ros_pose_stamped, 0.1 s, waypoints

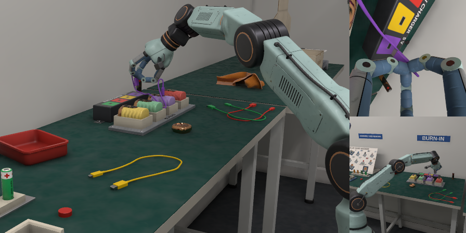R 700 -384 102, 69 5 -72, 72 2 69, 0, tips 0 -5 130, 9 2 131, -9 2 131. Base. Camera -41 950 381, 40 -88 -26, -91 -42 3
pose: {position: {x: 0.7000, y: -0.3837, z: 0.1018}, orientation: {x: 0.643, y: 0.668, z: 0.279, w: 0.249}}
gripper: {position: 0.0003}
thumb: {thumb_x: 0.0000, thumb_y: -0.0054, thumb_z: 0.1299}
index: {index_x: 0.0092, index_y: 0.0024, index_z: 0.1312}
middle: {middle_x: -0.0092, middle_y: 0.0022, middle_z: 0.1310}
base: {forward: 0.0000, left: 0.0000, turn_left: 0.000}

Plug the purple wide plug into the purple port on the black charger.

pose: {position: {x: 0.7020, y: -0.3833, z: 0.0972}, orientation: {x: 0.644, y: 0.668, z: 0.279, w: 0.249}}
gripper: {position: 0.0142}
thumb: {thumb_x: 0.0000, thumb_y: 0.0095, thumb_z: 0.1164}
index: {index_x: -0.0153, index_y: -0.0090, index_z: 0.1057}
middle: {middle_x: 0.0152, middle_y: -0.0087, middle_z: 0.1065}
base: {forward: -0.0005, left: 0.0001, turn_left: 0.000}
